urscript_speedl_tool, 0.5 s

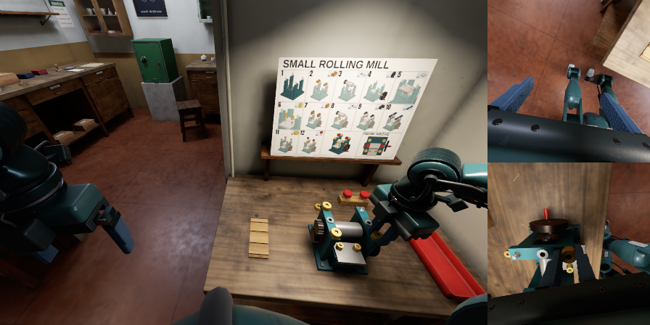R 329 411 241, 0 100 -1, 11 -1 -99, 22. L -251 289 146, 0 100 0, 99 0 12, 110. Base. Camera 560, 0 61 79, 100 0 0

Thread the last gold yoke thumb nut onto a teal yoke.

speedl(in_tool([0.000, 0.000, -0.014, 0.00, 0.00, 0.00]), a=5) # right
rq_move(180) # right
speedl(in_tool([0.000, 0.000, 0.000, 0.00, 0.00, 0.00]), a=5) # left
rq_move(0) # left
set_base([0.000, 0.000, 0.000])
